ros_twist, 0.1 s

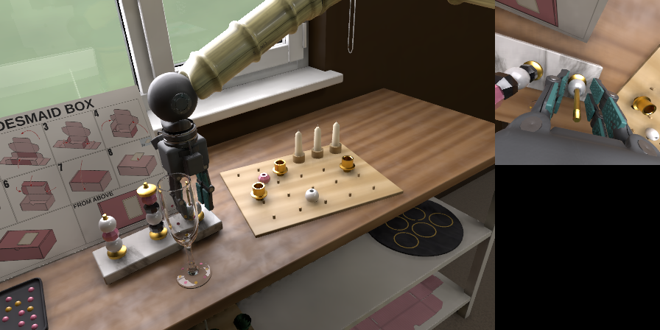R 737 38 826, -1 0 -100, -26 -96 0, 40. Camera 207 423 1286, 59 -62 -51, -75 -65 -8

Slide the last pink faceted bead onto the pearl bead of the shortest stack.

twist: {linear: {x: 0.002, y: -0.003, z: 0.127}, angular: {x: 0.00, y: 0.00, z: -0.22}}
gripper: {position: 0.040}
